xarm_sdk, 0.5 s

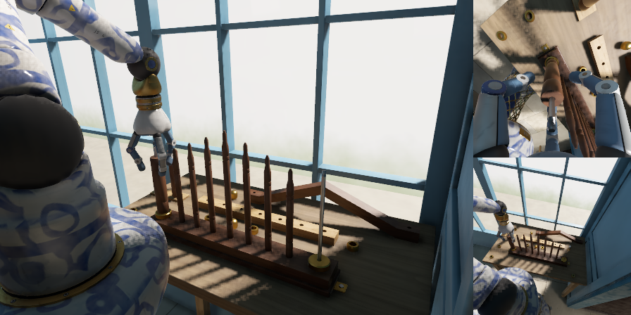R 421 188 183, 1 1 -100, 50 -86 -1, 63, tips 0 -40 147, 34 19 147, -34 19 147. Base. Camera -115 -400 473, 79 51 -34, 53 -85 -4
arm.set_servo_cartesian([420.6, 188.0, 183.1, -179.6, -0.6, 30.3])
arm.set_gripper_position(376)
arm.move_thumb(0.0, -39.7, 146.7)
arm.move_index(34.4, 19.3, 146.9)
arm.move_middle(-34.1, 19.5, 146.8)
base.move(0.0, 0.0, 0.0)

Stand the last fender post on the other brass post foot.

arm.set_servo_cartesian([426.4, 189.2, 225.2, -179.6, -0.6, 30.4])
arm.set_gripper_position(378)
arm.move_thumb(0.0, -39.8, 146.7)
arm.move_index(34.6, 19.4, 146.9)
arm.move_middle(-34.3, 19.5, 146.7)
